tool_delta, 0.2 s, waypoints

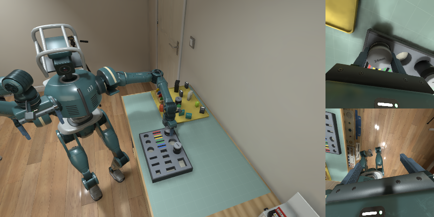R -437 530 477, 0 100 0, -73 0 -68, 110. L 63 927 828, 0 100 0, 44 0 -90, 59. Base. Camera 984, 2 66 75, 100 -2 0

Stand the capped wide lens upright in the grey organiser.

R500500500 L500500502500500500492 B500500500
